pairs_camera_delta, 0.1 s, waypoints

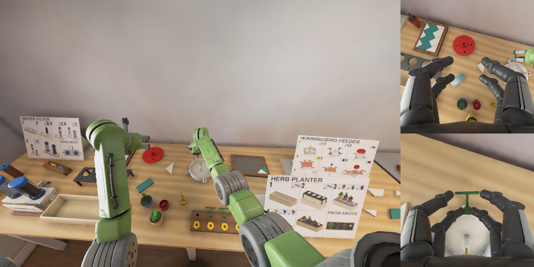R -20 119 919, -11 44 89, 96 -18 20, 46, tips 18 -31 147, 18 30 147, -18 13 147, -18 -13 147. L -284 52 611, -12 18 98, 98 -12 14, 48, tips 18 32 147, 18 -32 147, -18 -32 147, -18 32 147. Base. Camera 769, 0 -76 -65

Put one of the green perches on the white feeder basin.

R: position x=-5 y=+4 z=+3 rotation rx=-2.9 ry=+0.7 rz=-0.8 grip=-1 thumb thumb_x=+0 thumb_y=+0 thumb_z=+0 index index_x=+0 index_y=+0 index_z=+0 middle middle_x=+0 middle_y=-10 middle_z=-4 ring ring_x=+0 ring_y=+10 ring_z=-4 | L: position x=+1 y=+0 z=+0 rotation rx=-0.4 ry=+0.5 rz=+0.1 grip=+1 thumb thumb_x=+0 thumb_y=+0 thumb_z=+0 index index_x=+0 index_y=-1 index_z=+0 middle middle_x=+0 middle_y=-1 middle_z=+0 ring ring_x=+0 ring_y=+1 ring_z=+0 | base forward=+1 left=+0 turn_left=+0.0
